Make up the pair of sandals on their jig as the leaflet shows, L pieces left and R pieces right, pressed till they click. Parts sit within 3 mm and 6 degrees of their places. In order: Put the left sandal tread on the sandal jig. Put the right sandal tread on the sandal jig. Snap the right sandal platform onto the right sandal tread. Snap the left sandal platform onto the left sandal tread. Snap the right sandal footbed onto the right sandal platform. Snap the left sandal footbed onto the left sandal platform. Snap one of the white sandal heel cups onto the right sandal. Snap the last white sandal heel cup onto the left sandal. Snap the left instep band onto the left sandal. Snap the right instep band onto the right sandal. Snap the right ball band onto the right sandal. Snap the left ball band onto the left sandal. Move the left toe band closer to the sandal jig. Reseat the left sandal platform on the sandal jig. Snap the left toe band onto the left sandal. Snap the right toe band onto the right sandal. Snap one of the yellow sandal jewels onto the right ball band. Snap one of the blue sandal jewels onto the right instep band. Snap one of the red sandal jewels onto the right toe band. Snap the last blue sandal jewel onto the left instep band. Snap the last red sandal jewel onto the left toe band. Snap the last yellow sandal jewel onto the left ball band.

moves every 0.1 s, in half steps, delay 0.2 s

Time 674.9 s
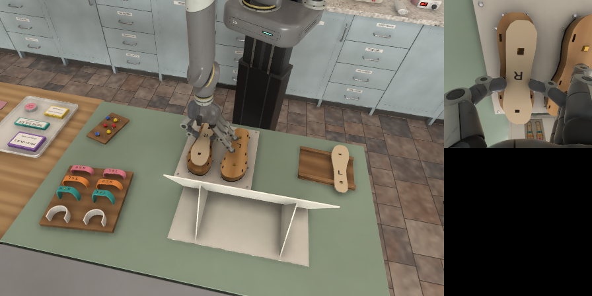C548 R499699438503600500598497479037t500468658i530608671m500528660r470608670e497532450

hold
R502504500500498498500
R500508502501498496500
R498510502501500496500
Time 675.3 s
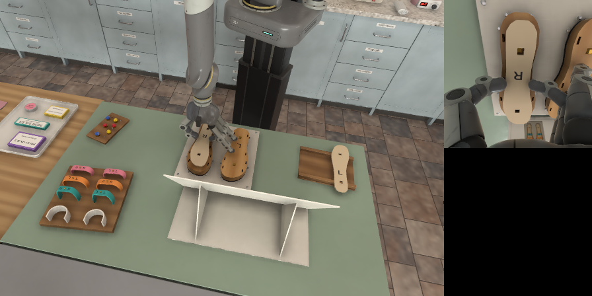C548 R499700438503600500598497479037t500468658i530608671m500528660r470608670e496533451

R498510502
R500510500498498498500
R500508500
R498504502500500500500
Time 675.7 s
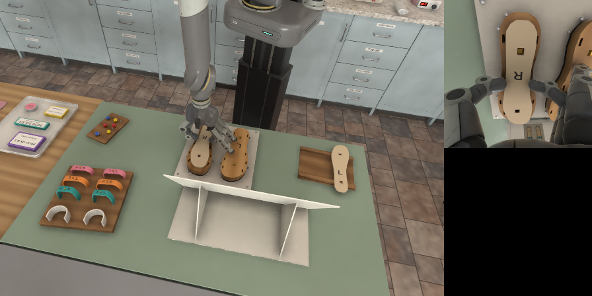C548 R498702438506600500598494480037t500468658i530608671m500528660r470608670e492535452

R500502500i500502499r500502499
Rr500502499
Ri500502499r500502499
Rt500502499m500497499
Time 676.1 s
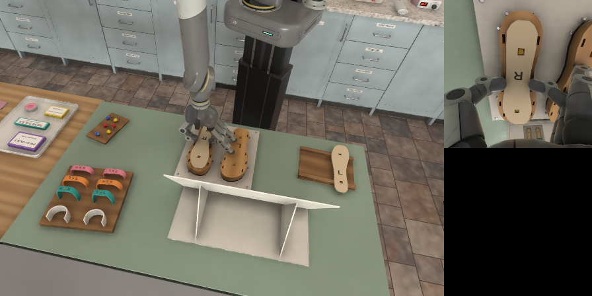C548 R498703438506600500598494481037t500468658i530609670m500528660r470609669e491536452

Rt500501500i500499500m500499500r500499500
Rt500499500i500499501m500501500r500499501
Rt500497500i500501499m500502500r500498501
Rt500496500m500504500r500500501
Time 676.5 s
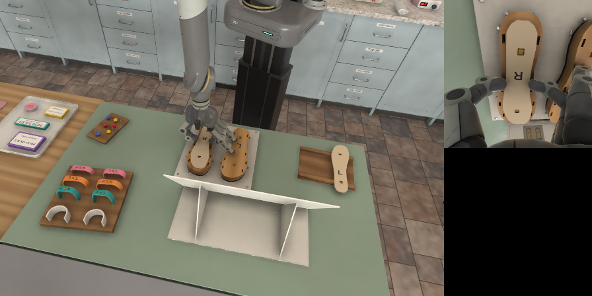C548 R498703438506600500598494481037t500468658i530608670m500528660r470610669e492536452

Rt500495501i500502499m500505500
Rt500496502i500509494m500505501r500508494
Ri500518485
Ri500513490r500506496
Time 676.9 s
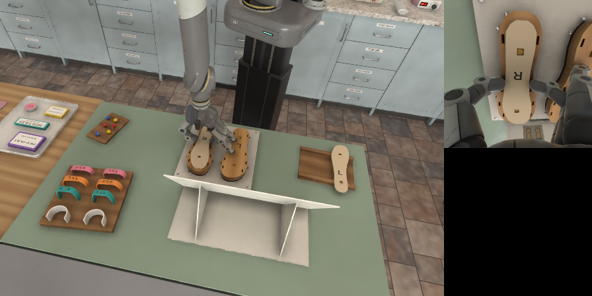C548 R499703438507600500598494481045t500464658i530608670m500533660r470610669e491536452

R498492498500500502500t500497502i500509492r500511491
R499486494501500504500r500509492
R500488488501500506500t500499500i500502498r500507494
R501492484500500508500t500501499r500504496
